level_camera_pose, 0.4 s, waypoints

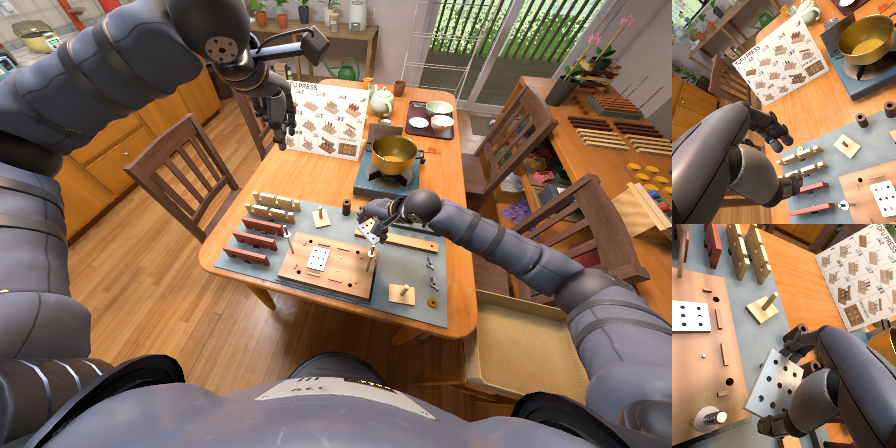R 107 549 383, 0 100 0, -57 0 82, 73, tips 15 2 125, 24 89 125, 7 89 125, -10 43 56, -22 42 51. L -101 253 402, 0 100 0, -8 0 -100, 33, tips 15 -23 124, 23 -71 125, 6 -71 125, -10 -40 67, -22 -39 59. Base. Camera 701, 0 81 59, 100 0 0
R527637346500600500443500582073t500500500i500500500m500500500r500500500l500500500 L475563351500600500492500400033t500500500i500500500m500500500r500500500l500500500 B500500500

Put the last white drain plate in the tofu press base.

R511635339500600500495500600059t501522499i499489500m499488499l501499501 L475563350500600500492500400033m500501500r500500499l501500501
